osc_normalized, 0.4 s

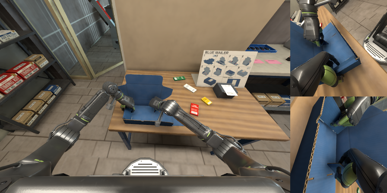R 483 -80 39, 37 -25 -89, 58 82 1, 0, tips 16 37 105, 19 51 108, 6 45 62, -11 43 56, -22 42 51. L 453 121 44, 3 19 -98, 2 98 19, 19, tips 16 -27 123, 16 -77 125, 7 -44 65, -10 -41 61, -22 -39 57. Base. Head 0 50. Camera 95 -2 623, 64 0 -76, 0 -100 0

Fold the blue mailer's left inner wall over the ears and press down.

[0.005, -0.001, -0.003, 0.000, 0.000, 0.000, 1.00, 0.000, 0.000, 0.000, 0.000, 0.000, 0.000, 0.000, 0.000, 0.000, 0.000, 0.000, 0.000, 0.000, 0.000, 0.000, 0.005, -0.026, -0.034, 0.000, 0.000, 0.000, 0.64, -0.005, 0.060, 0.009, -0.006, 0.012, -0.001, 0.000, 0.005, 0.026, 0.000, 0.008, 0.014, 0.003, 0.006, 0.007, 0.000, -0.002, -0.001, 0.000, 0.000]
